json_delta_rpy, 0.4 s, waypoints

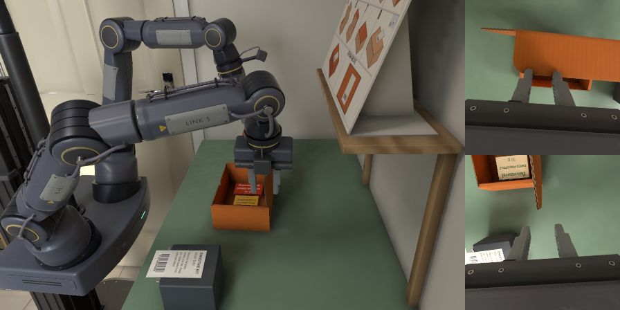R 590 -145 200, -2 22 -97, 100 0 -2, 36. L 519 114 260, 24 0 -97, 0 -100 1, 30. Base. Camera 647 -762 603, -17 87 -46, 99 16 -7

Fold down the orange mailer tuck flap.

{"right": {"position": {"x": -0.1, "y": 0.0, "z": 0.4}}, "left": {"position": {"x": 1.3, "y": -0.2, "z": -51.5}, "rotation": {"roll": 0.0, "pitch": -3.3, "yaw": 0.0}}, "base": {"forward": -0.1, "left": 0.0, "turn_left": 0.0}}
